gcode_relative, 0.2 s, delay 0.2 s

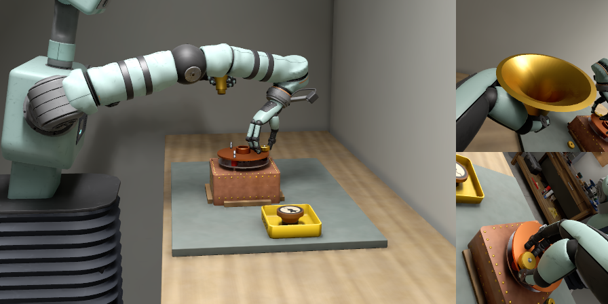R 570 -123 978, 0 0 -100, -87 -49 1, 27, tips 7 20 103, 20 62 105, 5 58 105. L 499 305 1078, 0 -95 -31, -100 0 0, 28, tips 13 -19 104, 20 -58 105, 5 -59 105. Base. Camera 349 -1661 1363, 8 97 -25, 100 -9 -1

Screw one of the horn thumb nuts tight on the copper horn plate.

T1 G91 G1 X0.1 Y-0.3 Z-0.1 A0.3 B0.0 C25.2 S26.9
T1 M100 (middle) -0.2 -1.9 0.2
T2 G91 G1 X-0.1 Y-0.3 Z0.1 A0.0 B0.0 C0.0 S12.9
